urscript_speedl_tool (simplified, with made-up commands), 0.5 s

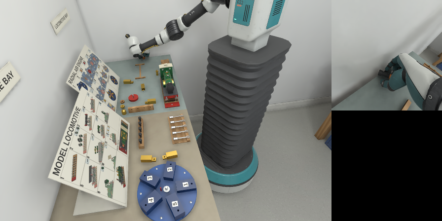R -240 685 1403, -25 91 32, 78 0 63, 18, tips 15 24 124, 15 70 125, 7 43 74, -10 40 66, -21 39 60. Base. Camera 1553, -5 67 74, 100 8 0

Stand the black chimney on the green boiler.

speedl(in_tool([-0.003, 0.001, 0.005, 0.00, 0.00, 0.00]), a=5)
rq_move(208)
set_thumb([0.000, 0.000, 0.000])
set_index([0.000, 0.000, 0.000])
set_middle([0.000, 0.000, 0.000])
set_ring([0.000, 0.000, 0.000])
set_little([0.000, 0.000, 0.000])
set_base([0.000, 0.000, 0.000])
